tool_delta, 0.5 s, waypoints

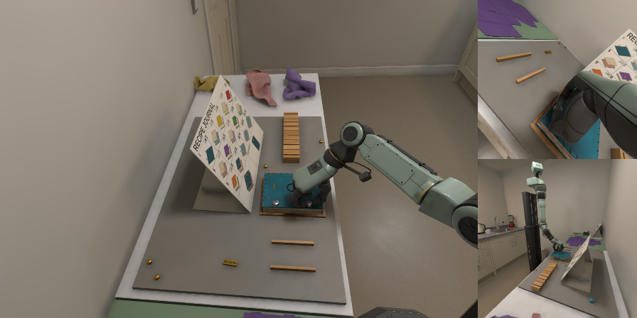R 148 772 625, -2 100 -1, -99 -2 -16, 3, tips 22 39 128, 24 70 130, 8 53 79, -13 50 71. Base. Camera 817, -6 67 74, 100 8 0

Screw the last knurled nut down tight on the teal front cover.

R500498500499497572497t501507497i502493497m500501497r500501496
